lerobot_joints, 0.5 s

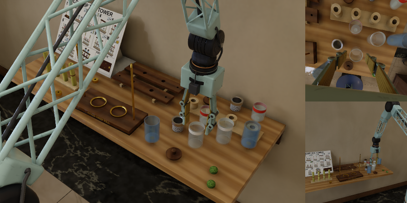R joints 14 49 108 0 23 -2, 754 -176 109, 0 0 -100, -21 -98 0, 81. Torso joints 162. Base. Camera -164 -387 957, 72 30 -63, 39 -92 0
{"j1.pos": 13.7, "j2.pos": 49.0, "j3.pos": 107.9, "j4.pos": 0.2, "j5.pos": 23.2, "j6.pos": -1.6, "grip.pos": 46, "t1.pos": 162.0, "forward.pos": 0.0, "left.pos": 0.0, "turn_left.pos": 0.0}

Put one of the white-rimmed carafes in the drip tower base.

{"j1.pos": 13.7, "j2.pos": 50.6, "j3.pos": 108.0, "j4.pos": 0.2, "j5.pos": 21.2, "j6.pos": -1.7, "grip.pos": 46, "t1.pos": 162.1, "forward.pos": -0.2, "left.pos": 0.0, "turn_left.pos": 0.0}
